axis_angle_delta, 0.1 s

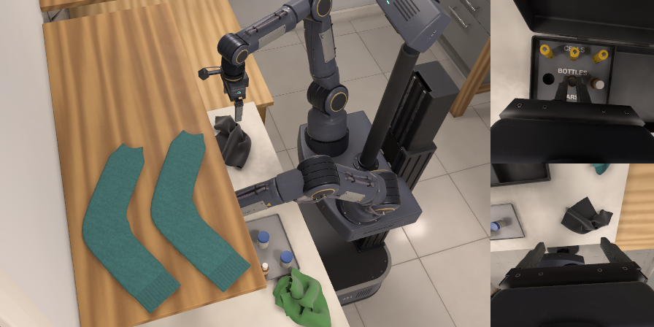R 410 -176 287, 0 0 -100, 0 -100 0, 110. L 670 173 69, 41 0 -91, 0 -100 0, 15. Base. Camera 724 825 1466, -20 -54 -82, -95 30 3

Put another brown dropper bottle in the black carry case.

right position: 0.0 0.0 0.0
left position: 0.0 0.0 -0.5; rotation: 0.29 -0.96 0.02 0.1; gripper: 0.0
base: 0.0 0.0 0.0
